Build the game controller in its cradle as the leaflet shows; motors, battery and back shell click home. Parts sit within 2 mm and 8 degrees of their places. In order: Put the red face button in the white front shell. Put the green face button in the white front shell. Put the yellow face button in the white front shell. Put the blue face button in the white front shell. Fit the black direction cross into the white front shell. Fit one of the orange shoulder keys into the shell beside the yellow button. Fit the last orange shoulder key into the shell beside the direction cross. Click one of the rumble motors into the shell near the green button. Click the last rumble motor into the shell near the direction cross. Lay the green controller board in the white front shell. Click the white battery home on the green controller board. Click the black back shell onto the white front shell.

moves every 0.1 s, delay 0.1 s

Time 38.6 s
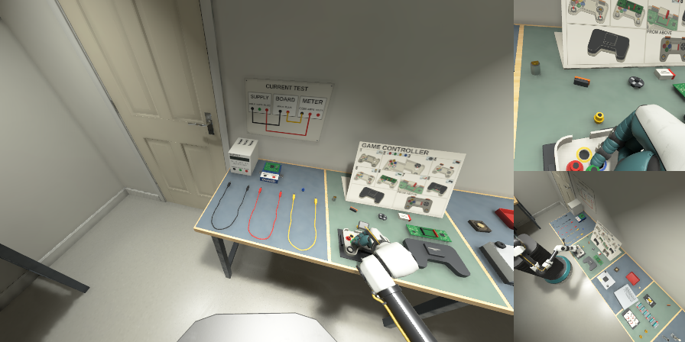C541 R595660336474591533576498565000t515536624i516559625m507544564r490542557l479541552e589620223

R499504500
R499503500
R499503500
R499502500
hold
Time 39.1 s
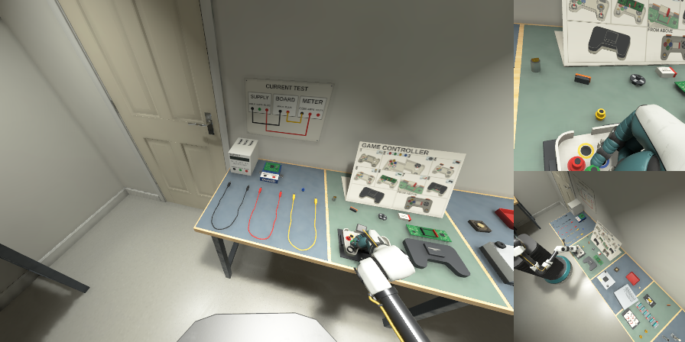C541 R594663336474591533576497565000t515536624i516559625m507544564r490542557l479541552e587621223

hold
Rt501505499i501495499m500500501
Rt500501500i500498500
Rt500499500i500501500m500500499
Rt500497500i500503500m500500499
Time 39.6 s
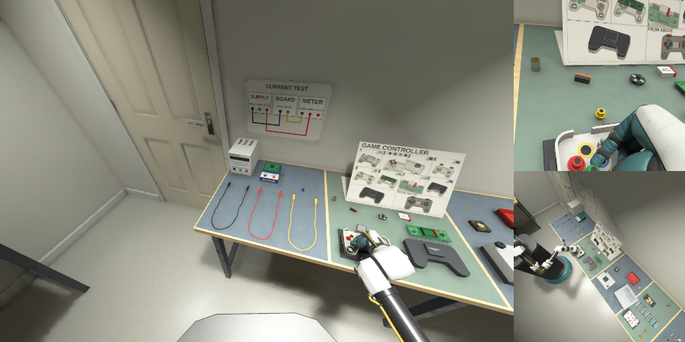C541 R595663336474591533576497565001t515536624i516560626m507544565r490542557l479541552e587621223

Rt500497500
hold
Rt500498500i500500499
Rt500498500
hold
R499498501
hold
Rt500498500m500500501
R500498501m500499505r500500502l500499502
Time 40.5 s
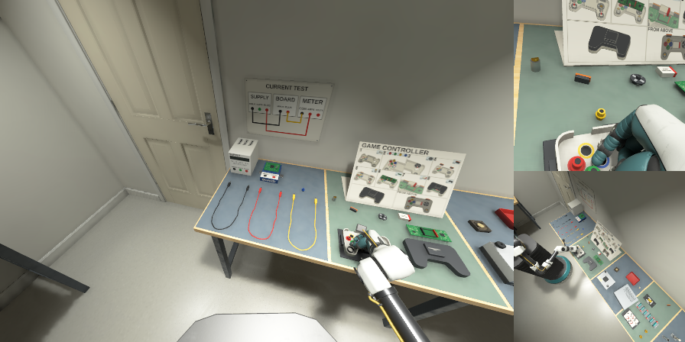C541 R594663336474591533576497565006t515532624i516562625m507544564r490542557l479541552e587621223

Ri499501501m499499504r500497504l501497503
Rr500498506l500499505
Rm500500502r500500504
R499493500m500500502r500501503l500500503
R498484500m500500502r500500502
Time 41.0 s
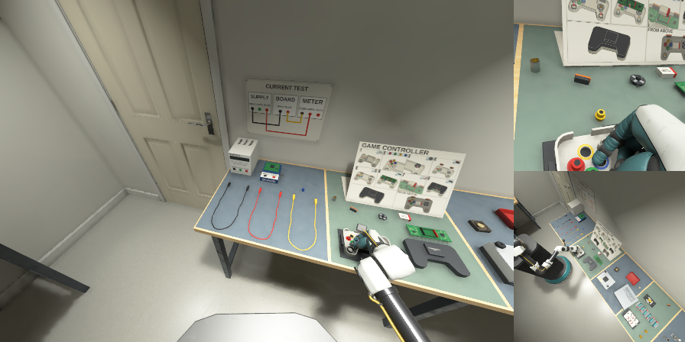C541 R595662336474591533576497565007t515531624i515563626m507543569r490541564l478539558e588620223

R501477503499502499500m500500502r500500502l500500502
R506475508497507498500m500500502r500500502
R512479515495511497500t500498500i500502500m500500502r500500501
R515488520493514496500m500500502
R518496523492515496500t500498500m500500502l501500500
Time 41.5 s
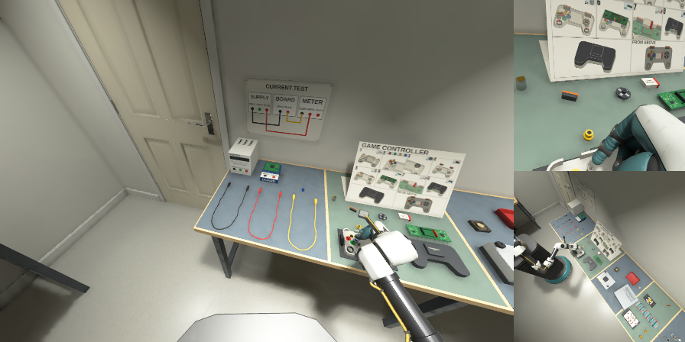C541 R598653340481593532582498557009t515530624i515564626m507543572r490541566l478539559e590620229

R519500524492515497500m500500502
R519505522492515497500m500501502
R517509520493515497500
R512512516493513497500
R507513510495510498500
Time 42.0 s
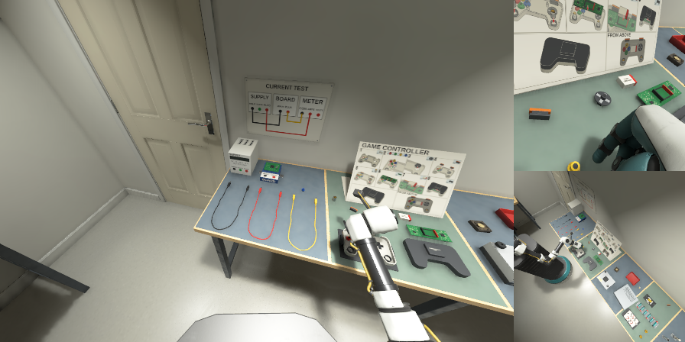C541 R609656351493597521595500532011t515529624i515565626m507544574r490541566l479539559e575626254

R502510504496507499500
hold
hold
R500498499
hold
hold
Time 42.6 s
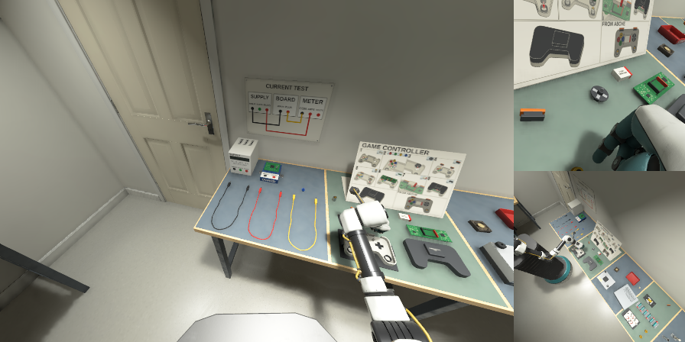C541 R610659352495598518597500526011t515529624i515565626m507544574r490541566l479539559e573626259

hold
hold
R499498499
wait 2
R499498499
hold
R499499500
R498505503
R497511506
R497512506
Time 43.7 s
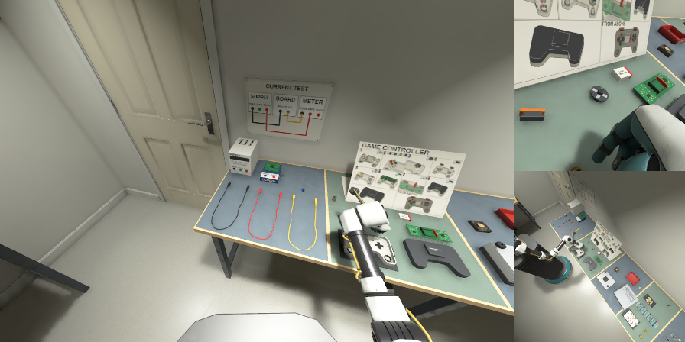C541 R610660353495598518597500526011t515529624i515565626m507544574r490541566l479539559e572626259

R498510504
R499506502
R499503501
hold
hold
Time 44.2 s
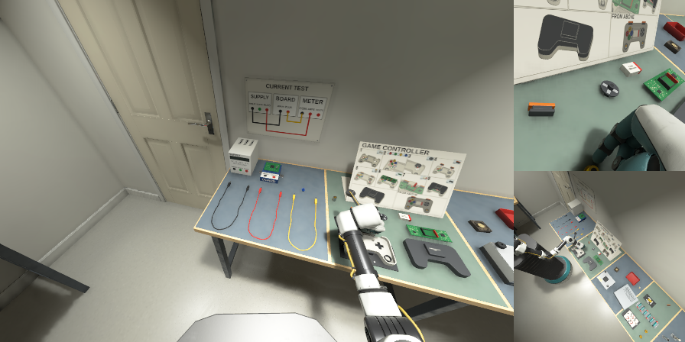C541 R610665355495598518597500526011t515529624i515565626m507544574r490541566l479539559e570627261

Rt500504500i500494500
hold
Ri501494500
Rt500503500i501493499
Rt500503500i501494500
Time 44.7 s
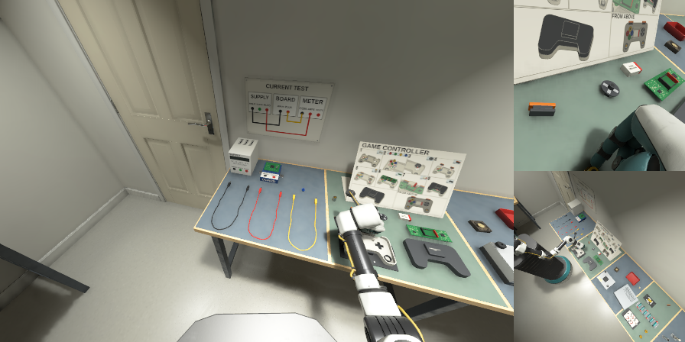C541 R610665355495598518597500526004t515532624i516559626m507544574r490541566l479539559e570627261

Rt500499500i500498500
Rt501505498i501495498m500500499r500500499l500500499
Rt501507498i501494497m500500497r500500497l500500498
Rt501510498i501492498l500500497
Ri501492498m500500497r500500497
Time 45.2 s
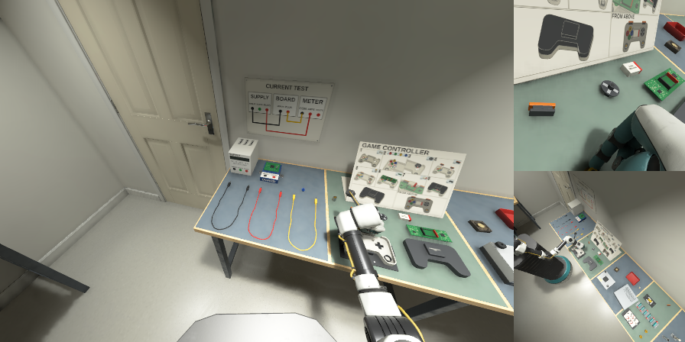C541 R610665355495598518597500526002t515533624i516556625m507544573r490541564l479539558e570627261

Rt501510497i502490497m500500497r500500497l501500498
Rt501512497i502488496m500500497r500500497l501501498
Rt501513496i502487495m500500497r500500497l501501498
Rt501514496i502486495m500500497r500500497l500500498
R499493499t501515495i502485494m500500497r500501497l500500498
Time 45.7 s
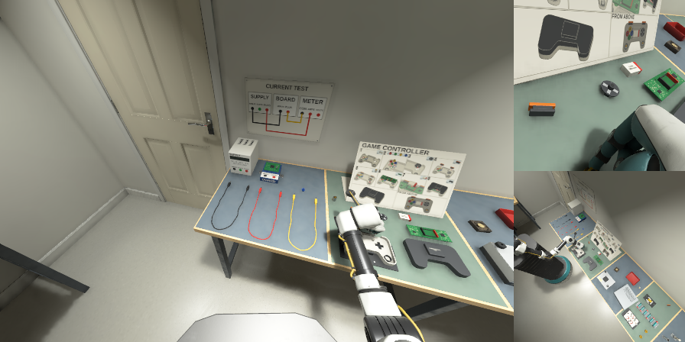C541 R610665355495598518597500526001t515534624i516556626m507544568r490540560l479540554e570627261

R499482499500499500500
R499476499500494500500t502515495m500500497l500501498
R498478499500487500500
R496485497500482500500m500501498r499501499
R495488495501480500500
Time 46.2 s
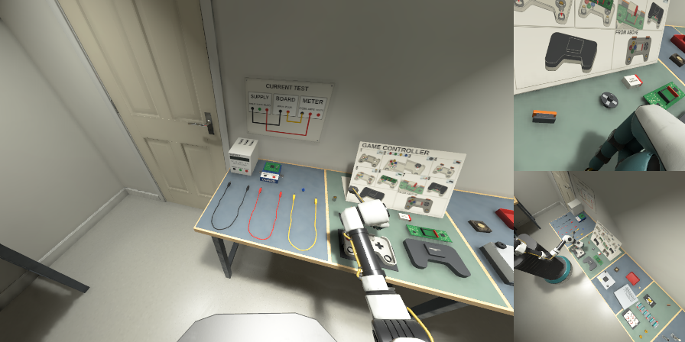C541 R609658355493598517593500537001t514534624i516556626m507544564r490541557l479541552e573626259

R493489494501479500500m500501499l500501499
R492491493500479500500r500501499
R491492493500480500500
R491494492500480500500
R490495492500480500500
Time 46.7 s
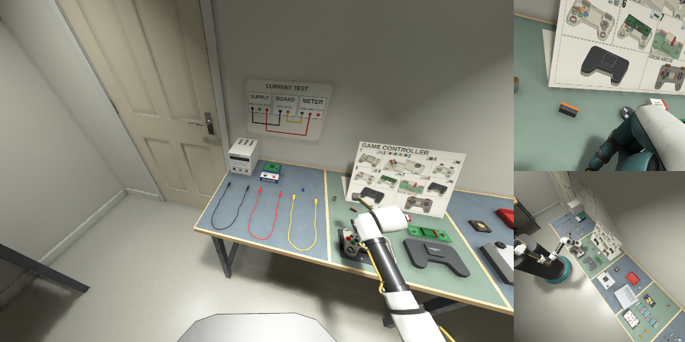C541 R605654351487598514572500570001t514534624i516556626m507545563r490543556l478542551e585622248

R490496492500480500500
R490497492500480500500
R490497492500480501500
R490498492500479501500
R490499493500479500500
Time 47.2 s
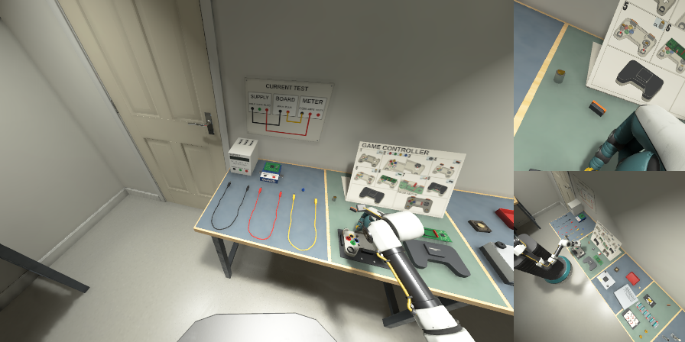C541 R601653347483598508546500589001t514534624i516556626m507545563r490543556l478542551e593617242

R490502493500480500500t504515495
R491504494500480500500
R493507495500484500500
R496512497500491500500
R498512499
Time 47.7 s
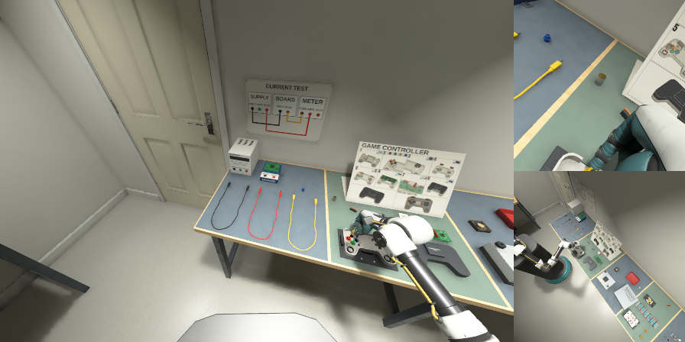C541 R597656344482598503515500599001t516534624i516556626m507545563r490543556l478542551e601611238

hold
R499500500
R499499500
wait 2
R499501500501500500500
R500503499502500500500
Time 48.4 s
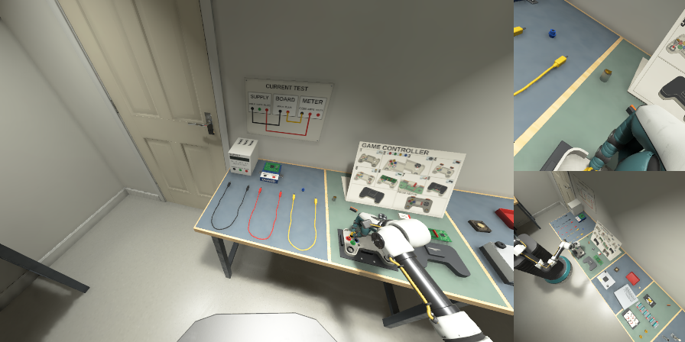C541 R596659344482598503514500599001t516534624i516556626m507545563r490543556l478542551e599613238

R500505499502500500500
R500504499502500500500t501515495
R499504500
R499503500
R499503500
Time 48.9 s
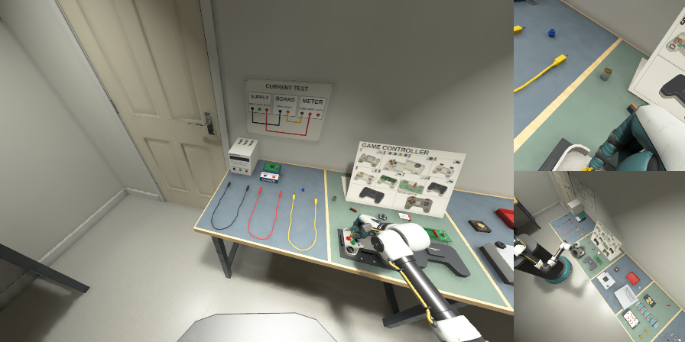C541 R597661344481598505514497599001t515534624i516556626m507545563r490543556l478542551e598614237

R499502500
hold
hold
hold
Rt501508498i501493498
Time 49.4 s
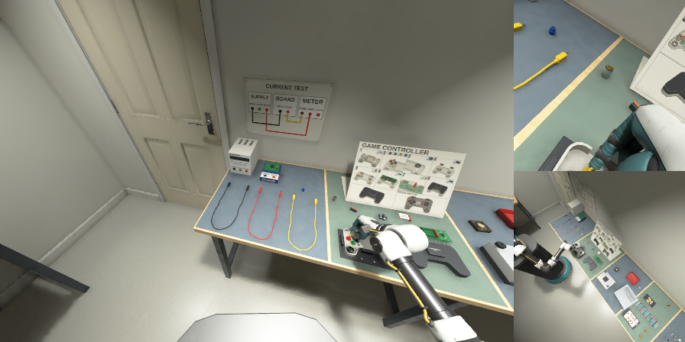C541 R597663344481598505514497599001t515534624i516556626m507545563r490543556l478542551e597614237

Rt500499500i500499500
Rt500498500i500502500
Rt500496500i500504500
Rt500495500i499507499m500500502r500499502l500499501
Rt500496500i499507499m500498506r500497503l501497503
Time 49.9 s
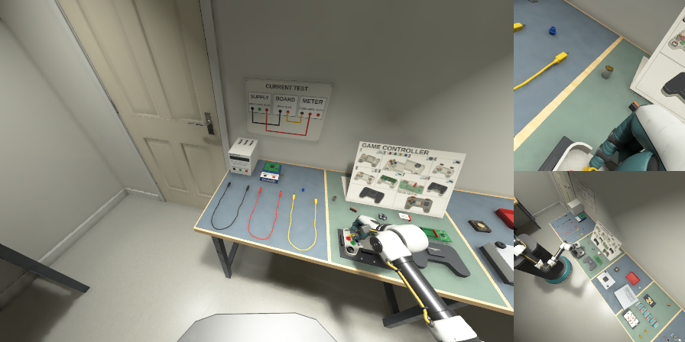C541 R597662344481598505514497599005t515532624i516558626m507545563r490543556l478542551e597614237

Rt501500500i499504500m500499504r500498506l501498505
Ri500501500m499499507r500499504
R499498499t500501500i500499500m499500505r500500503l500500502
Rm499500505r500500502l500500503
R499498499m500500502r500500502
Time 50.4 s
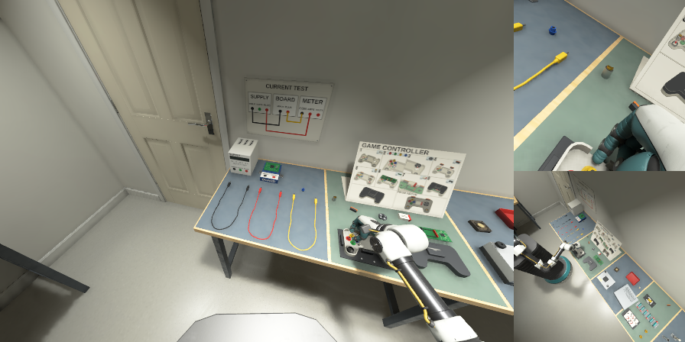C541 R597662344481598505514497599009t515530624i515564625m506543571r490540562l479539556e597614237

R499498499m500500502r500500502l500500503
Rr500500502
Rr500500502
Rr500500502l501500501
R499497500
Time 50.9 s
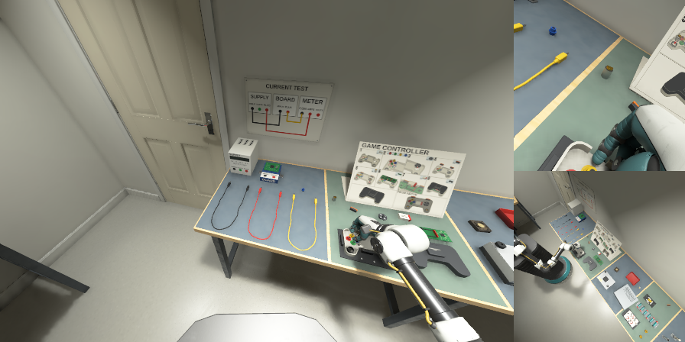C541 R597662344481598506514497599008t515530624i515564625m506543574r490540565l478539559e598614236

R499487500
R498476502500501500500
R490474515501506502500
R481478529501511505500t500498500i500502500
R474485540501515507500
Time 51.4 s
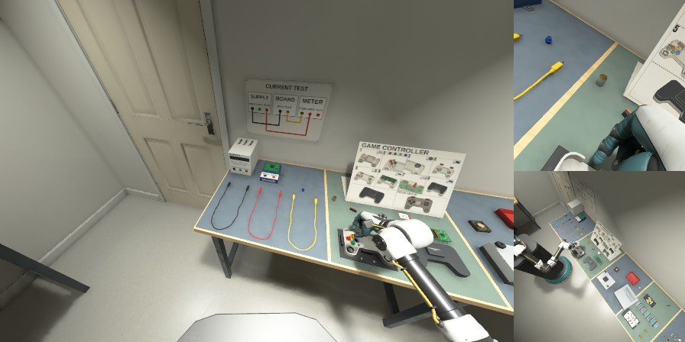C541 R596655346481598507517497598008t515530624i515564625m506543574r490540566l479539560e599612238

R472490544501516506500
R473493542501515505500
R478494534501512504500
R487495519501507503500
R495497506501503501500
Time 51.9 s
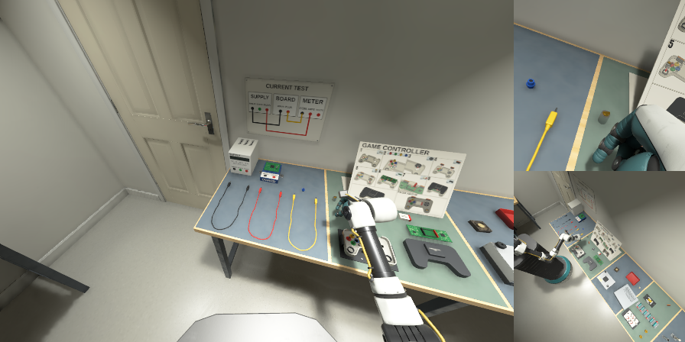C541 R583650366473595514542498591011t515528624i515565625m506544574r490540566l479539560e576625259

hold
hold
hold
B503501500
B512504499
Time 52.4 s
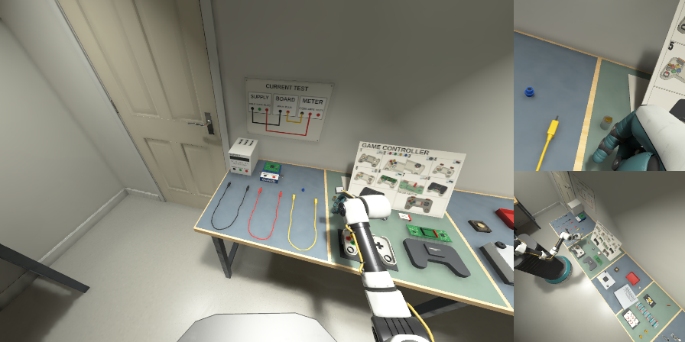C541 R582650368472595516544498590011t515528624i515565625m506544574r490540566l479539560e573625261

B524509497
B533513496
B536514497
B532512497
B523508498
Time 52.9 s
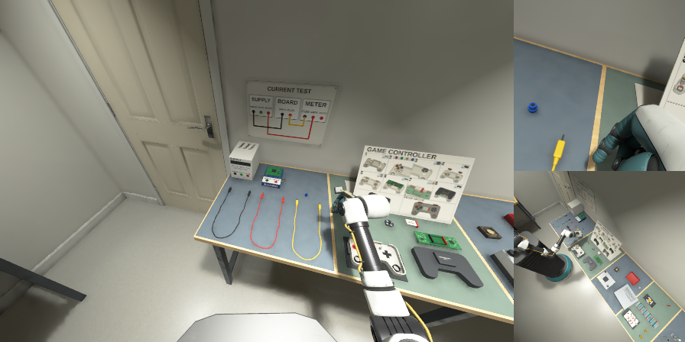C541 R582650368473595515544498590011t515528624i515565625m506544574r490540566l479539560e573626261

R502498496500500500500
R502496493
hold
hold
hold
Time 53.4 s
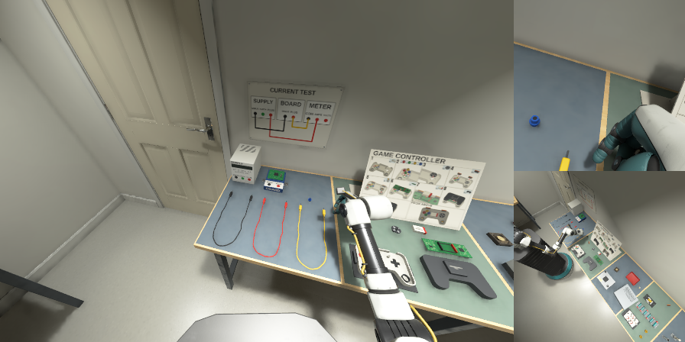C541 R583650367473595516544498590011t515528624i515565625m506544574r490540566l479539560e574625260

hold
hold
hold
hold
hold
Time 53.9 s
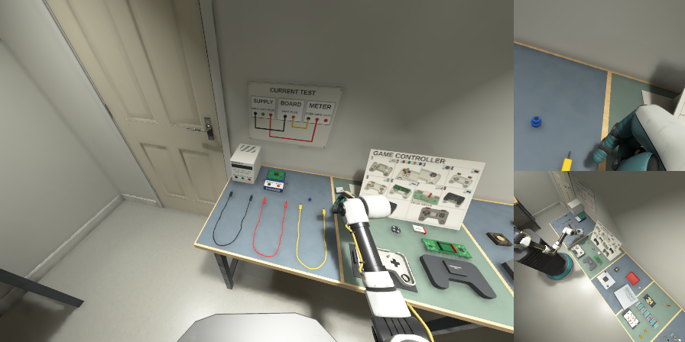C541 R582650367473595515544498590011t515528624i515565625m506544574r490540566l479539560e573625260

R498499501500501500500
R491503514501505502500
R482507527502510504500
R475510537502514505500
R474511540502515504500
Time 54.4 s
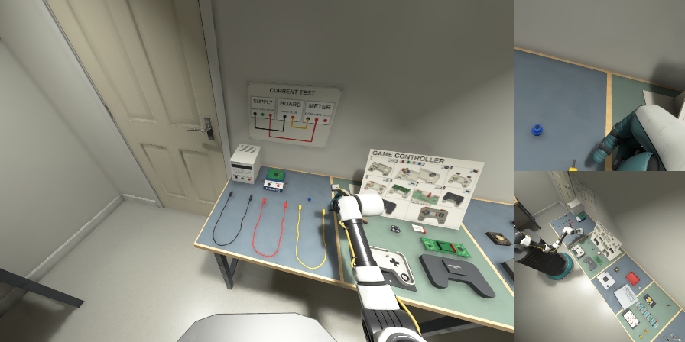C541 R579652373471594518550499587011t515528624i515565625m506544574r490540566l479539560e567626266

R475511536503514504500
R480511528503511503500
R486511519502509503500
R492510512502506502500
R495506505501504501500
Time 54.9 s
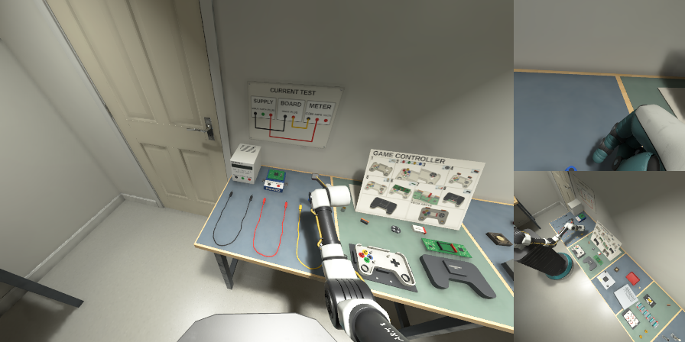C541 R569658389469591528567500574011t515528624i515565625m506544574r490540566l479539560e551623279

hold
hold
hold
hold
R497504502
R494510504501500500500
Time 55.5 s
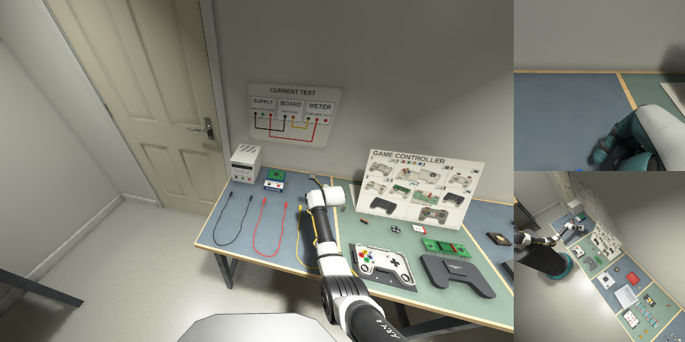C541 R568660391469590530570500572011t515528624i515565625m506544574r490540566l479539560e549622280

R493511505
R494508504
R496504503
R497502501
hold
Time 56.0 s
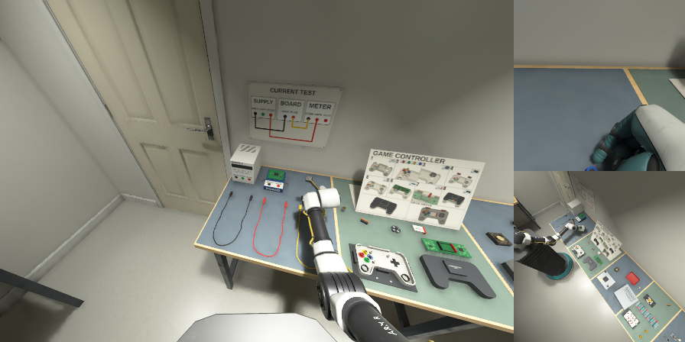C541 R566665393469590530570500572011t515528624i515565625m506544574r490540566l479539560e547622282

R499499499
Rt500505500i500496500
hold
Rt500505500i500495500
Rt500504500i500495500
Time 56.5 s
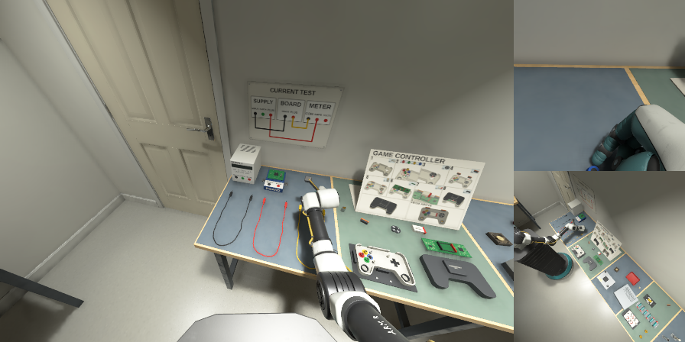C541 R565666394469590530570500572005t515532624i516562625m506544574r490540566l479539560e547621282

Rt500504500i500495500
Rt500504500
Rt501503499i501496499r500500499l500500499
Rt500506497i501493497m500500497r500500497l500500498
Rt500507497i501492497l500500497
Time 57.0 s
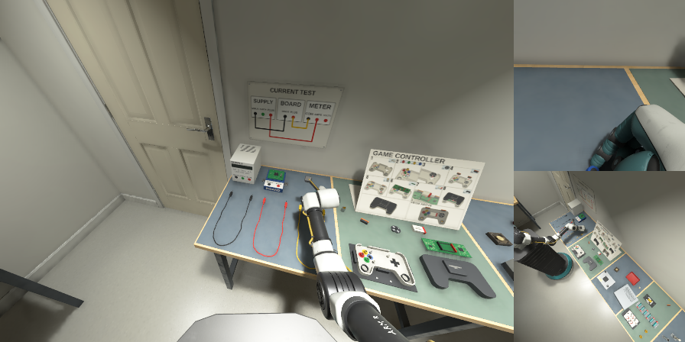C541 R565665394469590530570500572001t515535624i516558626m506544574r490540565l479539559e547621282

Rt501510497i502490497m500500497r500500497
Rt501512497m500500497r500500497l501501497
Rt501508499i501494499m500500497r500500497
Rm500500497r500500497l501501498
Ri500493498m500500497l500500498
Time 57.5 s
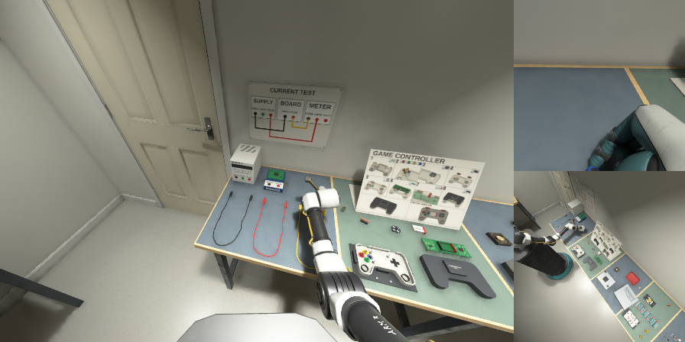C541 R565665394469590530570500572000t515536624i516558626m506544569r490540560l479540555e547621282

R499492499m500500497r500501498
R499481499500501500500
R503470492500505500500
R510465478500512500500
R517469464500517500500
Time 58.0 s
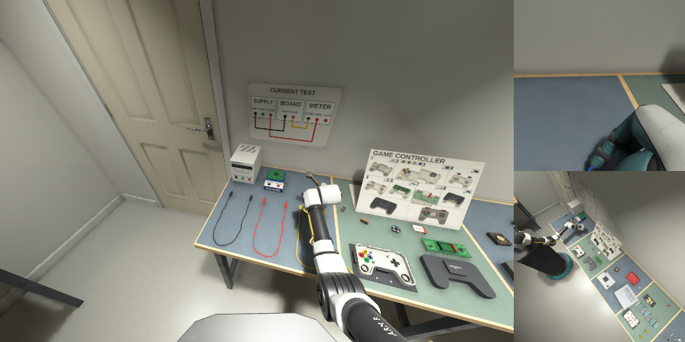C541 R567656390472590532575500566000t515536625i516558626m506544566r490541559l479540553e547623279

R522476455500519500500t502508497i502491497m500500499r499501499l500501499
R524484451500519500500t502510497i502490497m500501498
R526488450500520500500t502511496i502489496r500501498l500501498
R526491449500520500500t502513496i502487495m500501498r500501498
R526494449499520499500t502514495i502486494l500501499
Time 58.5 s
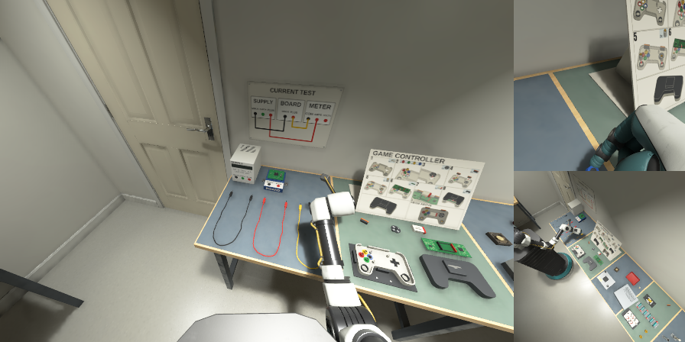C541 R580648367484590541593500537001t515536624i516557626m506545564r490542557l478541552e552631262

R525497449499520499500r500501499
R525498449499521500500i502486495
R526500448500521500500
R526502449500520500500t502514495
R526505450499520500500
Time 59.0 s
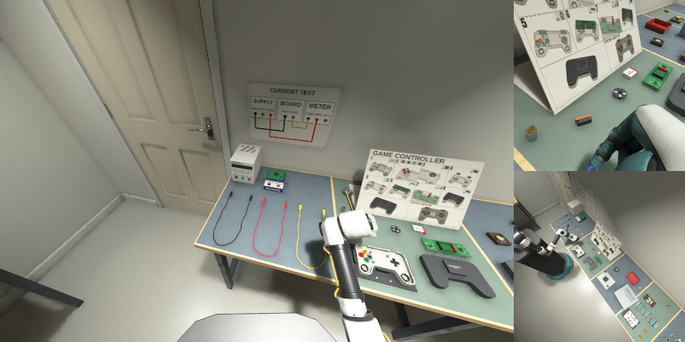C541 R594648342499590544600500503000t515536624i516558626m506545563r490543556l478542551e560633245

R525507452499520500500
R521511458499518500500
R517516466500515499500t502512496i501487495m500500499
R511519478500511499500t502510497i501489496
R504519490499506500500t502506499i501493498
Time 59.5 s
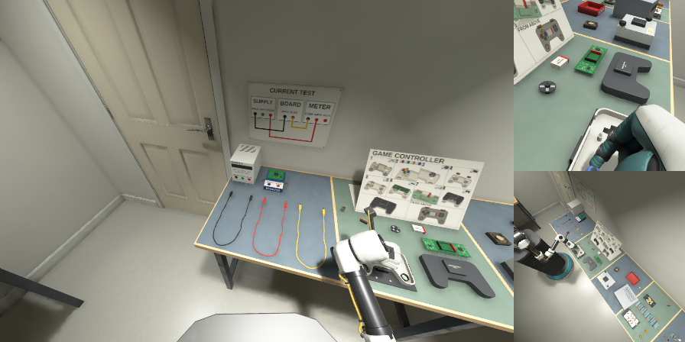C541 R604654324511590543597500477000t515536624i516558626m506545563r490543556l478542551e568631232

R500514498t501506498m500499501r500500501
R499507501i501494498m500499502l501499501
R499501501
hold
hold
R499499500
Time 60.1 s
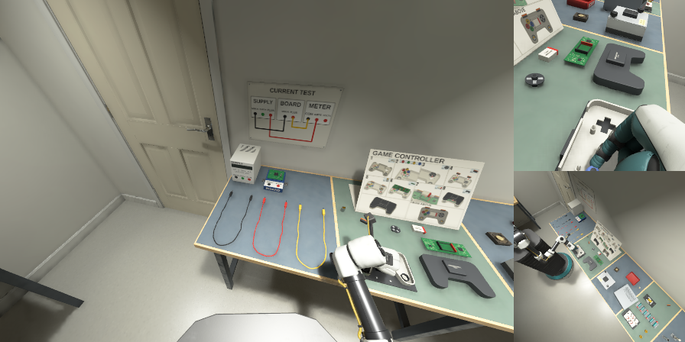C541 R605659322512590541596500473001t516535624i516558626m506544564r490543557l479541552e568631230

R499501500500500499500
R499503500500500498500
R499505500499500498500
R499505501499500498500
R499504501
R499503500
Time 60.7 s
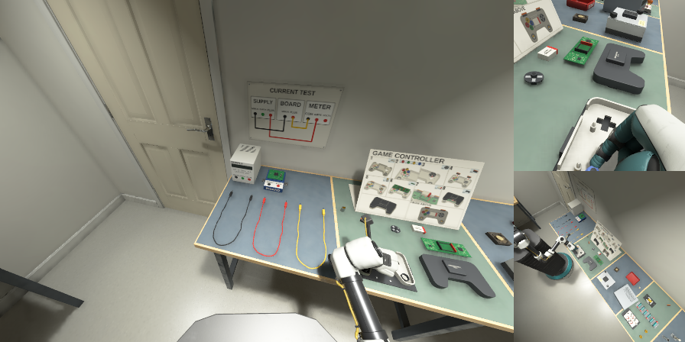C541 R605661322514590541596497473001t516535624i516558626m506544564r490543557l479541552e566632231

R499503500
R499502500
R499501500
hold
hold
